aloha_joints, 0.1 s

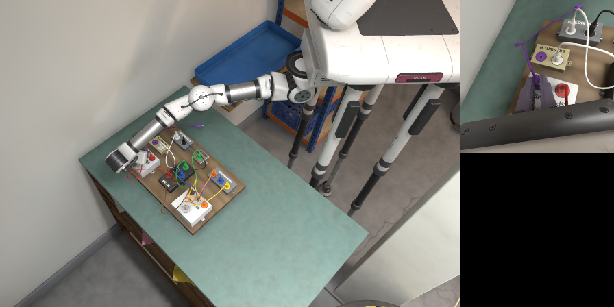R joints -3 92 -124 39 -86 109 146, 840 86 88, -23 -67 -71, -94 33 0, 11. Torso joints 690. Base. Camera 561 946 1385, -5 -54 -84, -100 5 2
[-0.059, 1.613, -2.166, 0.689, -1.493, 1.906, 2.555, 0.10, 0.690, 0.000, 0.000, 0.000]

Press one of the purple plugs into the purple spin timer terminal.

[-0.064, 1.597, -2.169, 0.674, -1.496, 1.894, 2.550, 0.00, 0.690, 0.000, 0.000, 0.000]
